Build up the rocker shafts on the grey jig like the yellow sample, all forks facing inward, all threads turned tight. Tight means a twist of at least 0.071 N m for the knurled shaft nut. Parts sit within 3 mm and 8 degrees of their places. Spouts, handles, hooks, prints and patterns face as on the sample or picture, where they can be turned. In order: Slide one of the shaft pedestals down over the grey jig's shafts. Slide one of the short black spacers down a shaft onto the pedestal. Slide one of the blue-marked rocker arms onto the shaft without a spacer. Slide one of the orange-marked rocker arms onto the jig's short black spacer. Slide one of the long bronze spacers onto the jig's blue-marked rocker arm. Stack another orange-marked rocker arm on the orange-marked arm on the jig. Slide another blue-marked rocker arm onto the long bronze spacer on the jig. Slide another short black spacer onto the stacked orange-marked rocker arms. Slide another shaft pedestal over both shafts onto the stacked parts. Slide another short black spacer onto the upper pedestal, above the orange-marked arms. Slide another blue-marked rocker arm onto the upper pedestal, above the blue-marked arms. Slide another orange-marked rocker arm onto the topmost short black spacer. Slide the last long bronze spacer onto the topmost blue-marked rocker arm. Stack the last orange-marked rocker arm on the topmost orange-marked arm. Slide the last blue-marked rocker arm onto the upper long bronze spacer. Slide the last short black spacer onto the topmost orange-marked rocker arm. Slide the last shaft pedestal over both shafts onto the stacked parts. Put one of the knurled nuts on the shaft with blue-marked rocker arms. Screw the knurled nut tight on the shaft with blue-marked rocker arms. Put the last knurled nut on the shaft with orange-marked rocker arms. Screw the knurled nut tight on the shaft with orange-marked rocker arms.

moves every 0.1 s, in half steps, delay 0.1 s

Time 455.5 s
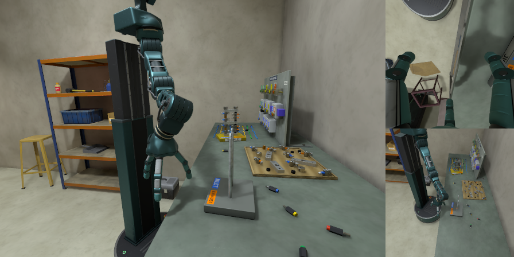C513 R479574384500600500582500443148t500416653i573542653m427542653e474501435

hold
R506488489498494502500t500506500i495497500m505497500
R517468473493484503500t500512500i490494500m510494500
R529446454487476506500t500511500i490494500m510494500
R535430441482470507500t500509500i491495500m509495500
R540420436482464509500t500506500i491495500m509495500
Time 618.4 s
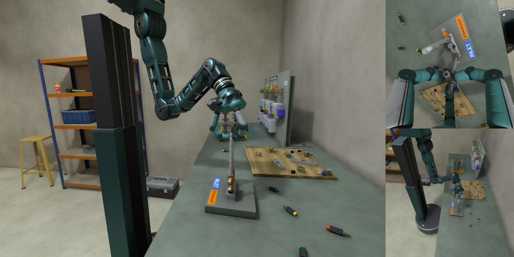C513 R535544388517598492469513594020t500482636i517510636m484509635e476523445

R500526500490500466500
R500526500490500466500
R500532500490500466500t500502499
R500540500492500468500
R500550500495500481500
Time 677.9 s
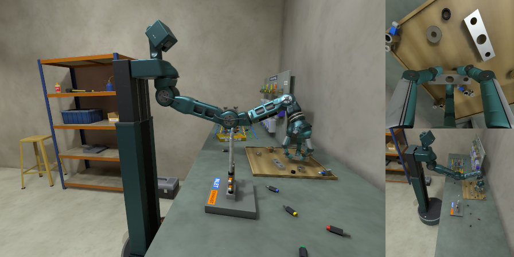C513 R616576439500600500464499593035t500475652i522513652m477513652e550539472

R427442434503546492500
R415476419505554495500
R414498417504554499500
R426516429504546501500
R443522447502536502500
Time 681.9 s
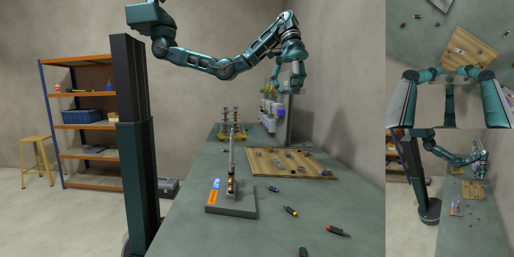C513 R590505414505600502520497598035t500475652i522513652m477513652e542483457

R500464502e500464502
R500466500e500462502
R500468500e498464502
R500474500e498472502
R500484500
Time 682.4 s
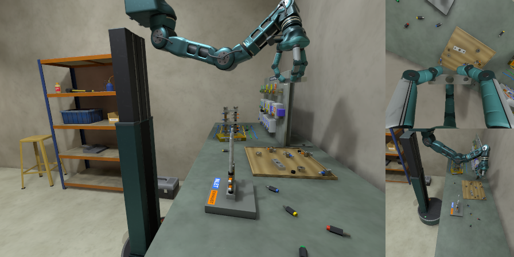C513 R590495414505600502521497598035t500475652i522513652m477513652e542473457

hold
hold
hold
hold
hold
B496500500
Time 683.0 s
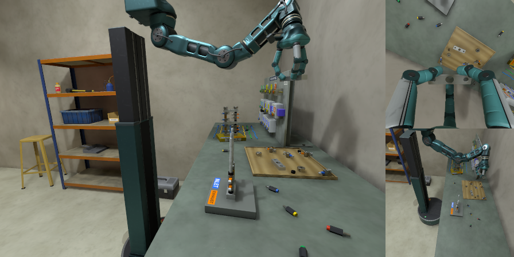C513 R590494414505600502520497598035t500475652i522513652m477513652e542471457

B483500500
B469500500
B463500500
B468500500
B481500499
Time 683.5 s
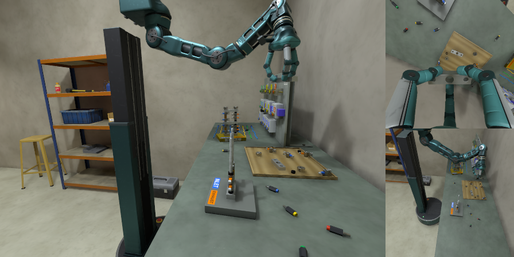C513 R578494417505600502520497598035t500475652i522513652m477513652e528471460

B495500492
B502500477
R521512494 B502500459
R503504494 B501500449
R482492497 B500500449
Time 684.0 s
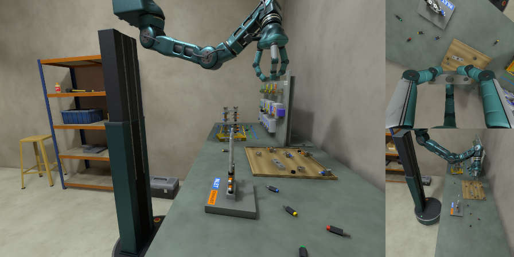C513 R571495409505600502527497596035t500475652i522513652m477513652e524471455

B499500460
B499500479
R509500506
R517504507
hold
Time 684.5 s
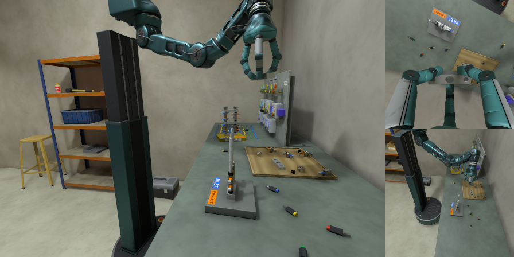C513 R556494393506600502538496592035t500475652i522513652m477513652e517471444

hold
hold
hold
hold
hold
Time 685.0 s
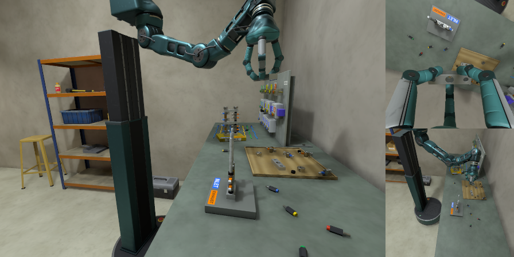C513 R557494394506600501538497593035t500475652i522513652m477513652e518471445

R487522492500508502500
R465542479500518502500
R447560468501526504500
R436570460501532504500
R432578459499534504500
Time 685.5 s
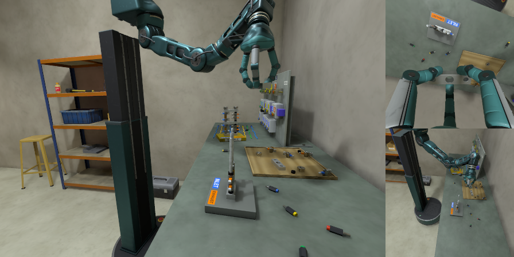C513 R551502390504600501548497588035t500475652i522513652m477513652e514476443

R436576462499532506500
R447566470499528506500
R459550478499522504500
R478526488
R491506496498504500500
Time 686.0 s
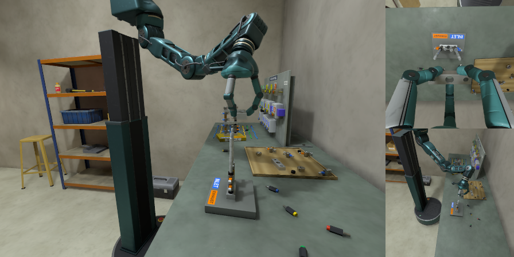C513 R536521381500600501570500571035t500475652i522513652m477513652e506483440

hold
hold
hold
hold
hold
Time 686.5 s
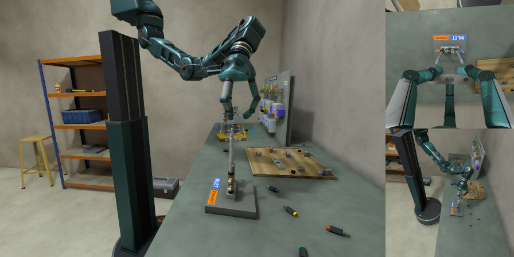C513 R534522380500600500572500570035t500475652i522513652m477513652e505483440

hold
R494506501
R487512504
R481520505502500500500
R481526505502500498500
